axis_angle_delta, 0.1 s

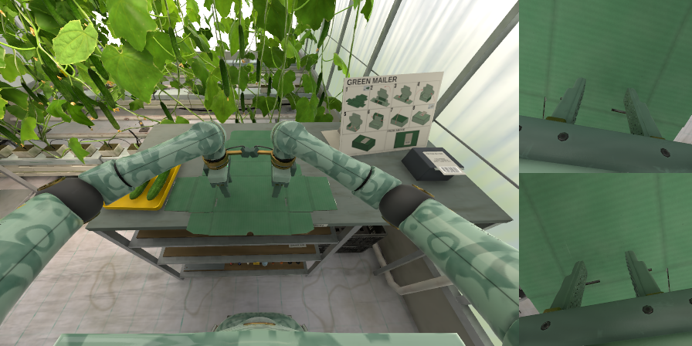R 504 -53 41, 0 9 -100, 100 -3 0, 50. L 504 107 42, 1 -9 -100, -100 -3 -1, 50. Base. Head 0 49. Camera 152 0 512, 66 0 -75, 0 -100 0

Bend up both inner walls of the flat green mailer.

right position: 0.0 0.4 -1.6; rotation: 0.22 -0.26 0.94 1.5
left position: 0.0 -0.4 -1.5; rotation: 0.00 -0.23 -0.97 2.1
base: 0.0 0.0 0.0
